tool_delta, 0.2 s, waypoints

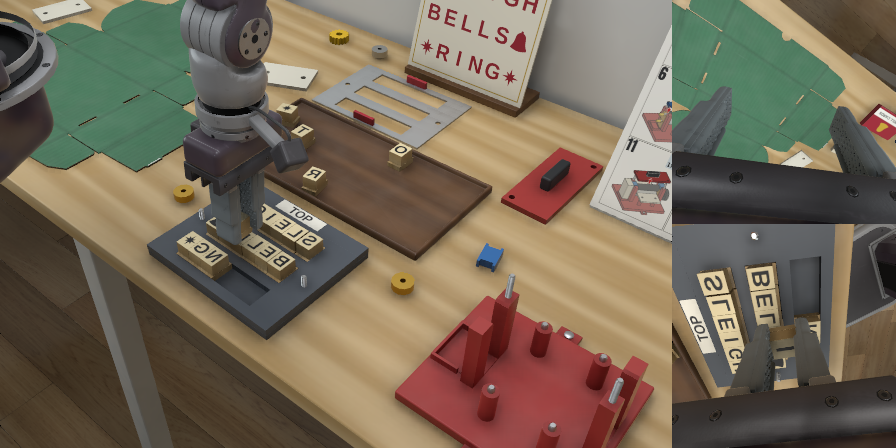R -109 526 601, -4 100 -4, -60 -6 -80, 23. L -503 344 932, 0 100 0, -95 0 30, 94. Base. Camera 1396, -1 66 75, 100 1 0

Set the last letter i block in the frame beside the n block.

R512525507494500508477 L500500500500500500500 B500500500
